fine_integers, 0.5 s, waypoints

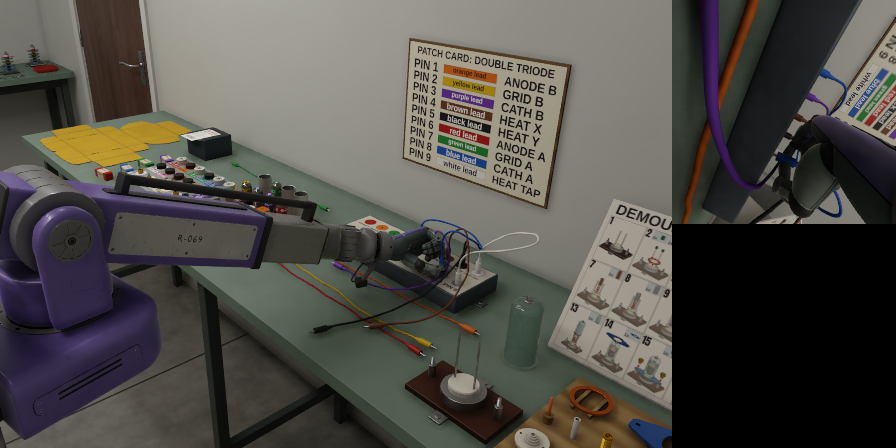R 757 -238 66, 17 -96 -24, 99 16 3, 0, tips 16 38 103, 19 59 104, 7 33 71, -8 29 64, -17 31 57. Base. Camera -275 -760 708, 70 57 -43, 63 -78 1
75690,-23836,6564,12625,14501,-9488,0,1619,3804,10328,1880,5862,10380,684,3282,7096,-775,2895,6428,-1740,3053,5735,0,0,0

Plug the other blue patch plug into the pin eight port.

75645,-23898,5885,12735,14620,-9403,0,2064,5963,8820,2326,3849,8771,670,3283,7076,-799,2879,6339,-1637,3078,5759,-12,-8,0
